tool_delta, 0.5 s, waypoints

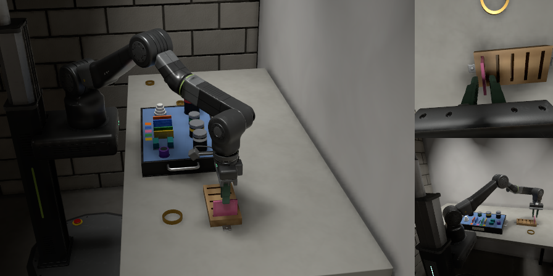R 42 814 1123, 0 100 0, -12 0 99, 20. Base. Camera 903, 0 49 87, 100 1 0

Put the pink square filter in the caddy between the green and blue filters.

R500500524500500500500 B500500500
